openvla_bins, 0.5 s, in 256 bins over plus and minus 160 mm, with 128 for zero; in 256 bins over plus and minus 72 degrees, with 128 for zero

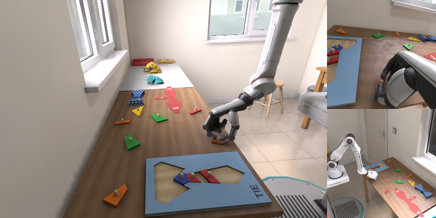R 239 135 759, -12 99 6, -92 -13 36, 4, tips 25 49 155, 25 87 157, 9 62 105, -14 57 93, -30 56 84. Base. Camera 476, -4 -90 -43

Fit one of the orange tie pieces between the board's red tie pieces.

128 128 128 128 128 128 1 128 131 128 129 122 128 128 128 128 128 128 128 128 128 128 128 128 128
